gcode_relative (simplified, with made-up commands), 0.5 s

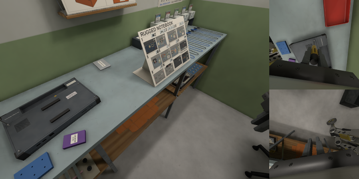R 270 -400 976, 0 0 -100, -95 31 0, 13. L 336 499 1023, 0 0 -100, 95 32 0, 21. Base. Camera 120 -2 1310, 69 -2 -72, -3 -100 0

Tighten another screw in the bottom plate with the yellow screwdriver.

T2 G91 G1 X-0.7 Y3.5 Z-4.6 A0.0 B0.0 C0.0 S0.0
